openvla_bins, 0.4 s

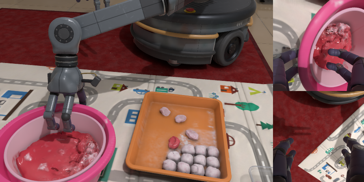R -187 -374 1104, -1 83 56, 60 46 -66, 151, tips 22 -87 176, 22 87 176, -22 87 176, -22 -87 176. L -196 103 752, -4 97 26, -11 25 -96, 48, tips 22 34 156, 22 -34 156, -22 -33 156, -22 33 156. Camera 593, 1 -83 -56

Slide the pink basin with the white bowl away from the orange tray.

128 128 128 128 128 128 255 128 128 128 128 128 128 128 128 128 128 128 128 127 133 121 128 128 128 56 128 128 128 128 129 128 128 129 128 128 128 128
